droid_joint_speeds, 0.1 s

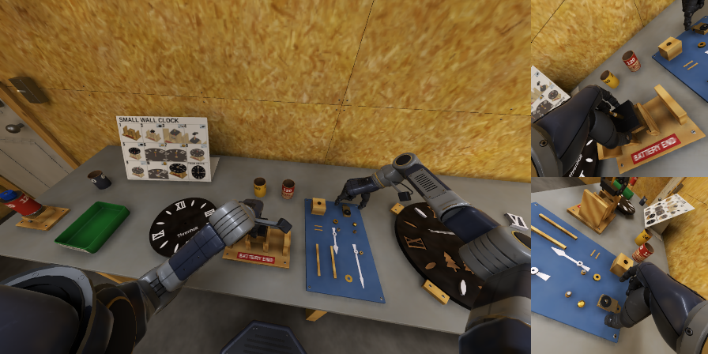R joints 38 74 -83 39 114 -83 -91, 577 -252 64, -4 4 -100, 4 100 4, 50, tips 14 2 124, 15 91 126, 6 43 74, -10 41 66, -21 39 60. L joints 32 29 -70 126 3 -106 45, 403 82 126, 2 -2 -100, -100 1 -2, 33, tips 15 -14 124, 15 -79 125, 6 -45 62, -10 -43 56, -22 -41 51. Torso joints 651. Base. Camera 115 11 635, 70 10 -70, 15 -99 0

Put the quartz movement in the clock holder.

[-0.07, -0.07, 0.01, -0.17, -0.08, 0.03, -0.27, 0.47, 0.000, 0.000, 0.000, 0.000, 0.000, 0.000, 0.000, 0.000, 0.000, 0.000, 0.000, 0.000, 0.000, 0.000, 0.000, 0.05, -0.10, -0.13, -0.10, -0.15, 0.06, 0.00, 0.82, 0.000, 0.000, 0.000, 0.000, 0.000, 0.000, 0.000, 0.000, 0.000, 0.000, 0.000, 0.000, 0.000, 0.000, 0.000, 0.000, 0.000, 0.000, 0.00]
